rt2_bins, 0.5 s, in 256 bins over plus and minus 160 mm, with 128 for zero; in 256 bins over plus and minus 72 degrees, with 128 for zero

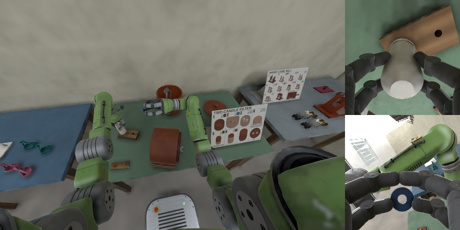R 527 61 380, -4 100 8, 88 8 -48, 0, tips 18 -9 130, 18 4 130, -18 19 130, -18 -20 130. L 635 278 118, 0 0 -100, -70 -72 1, 26, tips 19 20 145, 18 -22 145, -18 -22 145, -18 22 145. Base. Head -10 50. Camera 111 -13 799, 63 -11 -77, -17 -98 0

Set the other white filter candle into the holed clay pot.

0 129 123 132 129 128 128 254 128 128 128 128 128 128 128 128 128 128 128 128 145 114 153 119 121 131 233 128 128 128 128 128 128 128 128 127 128 128 128 128 128 128 128 128
